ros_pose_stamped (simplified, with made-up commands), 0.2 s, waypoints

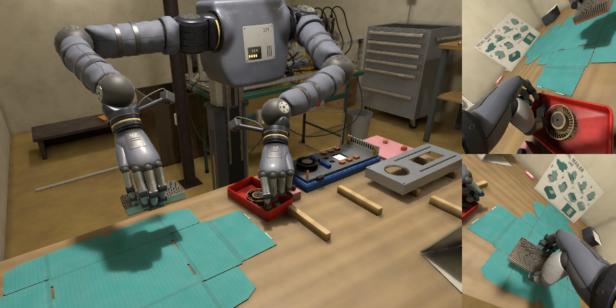R 467 -525 107, 0 1 -100, 100 -3 0, 52, tips 15 12 125, 21 79 125, 3 79 125, -12 79 121, -28 75 109. L 537 -282 30, 15 -12 -98, -76 62 -19, 10, tips 17 -29 106, 17 -65 108, 7 -43 72, -10 -40 61, -21 -39 56. Base. Camera 1061 -686 468, -78 46 -43, 53 85 -4
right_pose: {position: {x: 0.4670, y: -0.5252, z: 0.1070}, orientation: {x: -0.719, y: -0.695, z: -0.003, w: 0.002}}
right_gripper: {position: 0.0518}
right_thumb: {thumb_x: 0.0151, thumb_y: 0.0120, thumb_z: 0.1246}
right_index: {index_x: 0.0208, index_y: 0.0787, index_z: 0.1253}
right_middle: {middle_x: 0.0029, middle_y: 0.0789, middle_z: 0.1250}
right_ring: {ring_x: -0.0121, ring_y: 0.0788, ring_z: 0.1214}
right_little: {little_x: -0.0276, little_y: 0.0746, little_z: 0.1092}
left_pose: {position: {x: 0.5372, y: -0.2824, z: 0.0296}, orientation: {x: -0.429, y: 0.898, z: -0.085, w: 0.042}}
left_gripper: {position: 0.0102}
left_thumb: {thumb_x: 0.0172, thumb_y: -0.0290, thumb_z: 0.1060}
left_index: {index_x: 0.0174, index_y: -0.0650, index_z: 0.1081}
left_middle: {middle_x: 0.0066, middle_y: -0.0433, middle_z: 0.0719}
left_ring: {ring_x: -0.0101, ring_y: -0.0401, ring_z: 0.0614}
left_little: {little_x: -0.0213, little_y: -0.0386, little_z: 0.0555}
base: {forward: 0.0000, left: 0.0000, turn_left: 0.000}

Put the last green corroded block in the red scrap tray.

right_pose: {position: {x: 0.4672, y: -0.5253, z: 0.1077}, orientation: {x: -0.717, y: -0.697, z: 0.001, w: -0.001}}
right_gripper: {position: 0.0375}
right_thumb: {thumb_x: 0.0159, thumb_y: 0.0510, thumb_z: 0.1146}
right_index: {index_x: 0.0208, index_y: 0.0571, index_z: 0.1204}
right_middle: {middle_x: 0.0032, middle_y: 0.0669, middle_z: 0.1220}
right_ring: {ring_x: -0.0114, ring_y: 0.0729, ring_z: 0.1205}
right_little: {little_x: -0.0276, little_y: 0.0745, little_z: 0.1091}
left_pose: {position: {x: 0.5355, y: -0.2814, z: 0.0356}, orientation: {x: -0.429, y: 0.898, z: -0.085, w: 0.042}}
left_gripper: {position: 0.0105}
left_thumb: {thumb_x: 0.0172, thumb_y: -0.0289, thumb_z: 0.1060}
left_index: {index_x: 0.0175, index_y: -0.0642, index_z: 0.1073}
left_middle: {middle_x: 0.0066, middle_y: -0.0436, middle_z: 0.0735}
left_ring: {ring_x: -0.0101, ring_y: -0.0403, ring_z: 0.0629}
left_little: {little_x: -0.0214, little_y: -0.0392, little_z: 0.0586}
